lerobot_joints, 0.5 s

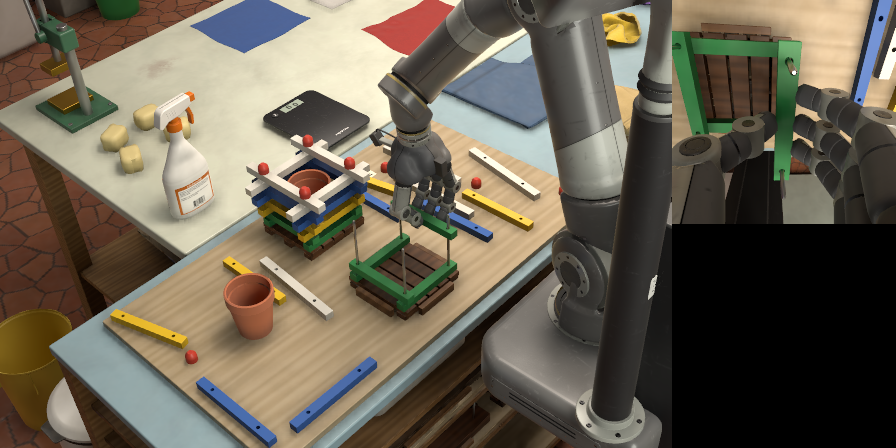R joints 15 14 7 125 -21 48 77, 475 -76 149, -1 -7 -100, -1 -100 7, 12, tips 0 -18 175, 30 18 178, 0 18 178, -30 18 178. Torso joints 746. Base. Camera -416 905 1244, 58 -50 -64, -70 -71 -9
{"j1.pos": 14.7, "j2.pos": 14.3, "j3.pos": 7.5, "j4.pos": 124.9, "j5.pos": -21.3, "j6.pos": 47.9, "j7.pos": 77.1, "grip.pos": 8, "thumb_x.pos": 0.0, "thumb_y.pos": -17.6, "thumb_z.pos": 174.7, "index_x.pos": 30.3, "index_y.pos": 17.8, "index_z.pos": 177.6, "middle_x.pos": 0.0, "middle_y.pos": 17.7, "middle_z.pos": 177.5, "ring_x.pos": -30.3, "ring_y.pos": 17.7, "ring_z.pos": 177.5, "t1.pos": 745.9, "forward.pos": 0.0, "left.pos": 0.0, "turn_left.pos": 0.0}

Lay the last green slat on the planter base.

{"j1.pos": 14.9, "j2.pos": 22.6, "j3.pos": 7.7, "j4.pos": 126.9, "j5.pos": -22.7, "j6.pos": 36.1, "j7.pos": 84.9, "grip.pos": 0, "thumb_x.pos": 0.0, "thumb_y.pos": -1.6, "thumb_z.pos": 168.7, "index_x.pos": 30.3, "index_y.pos": 7.8, "index_z.pos": 174.6, "middle_x.pos": 0.0, "middle_y.pos": 8.7, "middle_z.pos": 174.5, "ring_x.pos": -30.3, "ring_y.pos": 8.7, "ring_z.pos": 174.5, "t1.pos": 745.5, "forward.pos": 0.1, "left.pos": 0.0, "turn_left.pos": 0.0}
